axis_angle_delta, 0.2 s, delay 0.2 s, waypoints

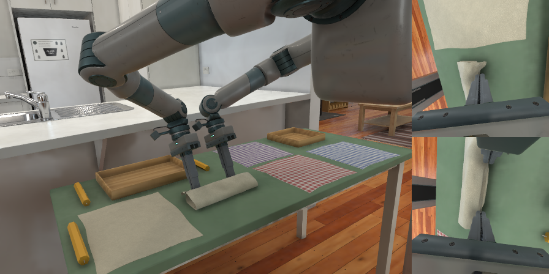R 491 -24 30, -42 4 -91, 90 -9 -42, 2. L 504 122 31, -41 4 -91, 91 -9 -41, 2. Base. Camera -165 616 413, 75 -61 -25, -64 -77 -5

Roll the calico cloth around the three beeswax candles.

right position: -0.1 -0.2 -0.6; rotation: -0.11 -0.99 0.00 10.0; gripper: 0.4
left position: -0.2 0.1 -0.6; rotation: -0.07 -1.00 0.00 9.8; gripper: 0.5
